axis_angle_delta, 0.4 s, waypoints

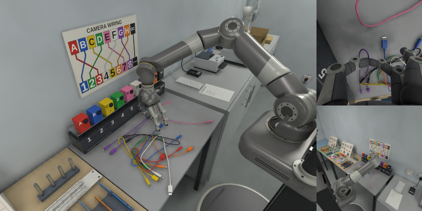R 597 251 902, -10 6 -99, -99 -8 10, 0, tips 0 -12 158, 30 94 176, 0 6 161, -30 95 176. Base. Camera 1 725 1558, 59 -54 -60, -67 -75 1

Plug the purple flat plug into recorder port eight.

position: 0.3 -2.3 2.0; rotation: -0.15 0.97 -0.21 0.2; gripper: 0.0; thumb: 0.0 1.0 -0.6; index: 0.0 0.0 0.0; middle: 0.0 -1.6 -1.0; ring: 0.0 0.0 0.0
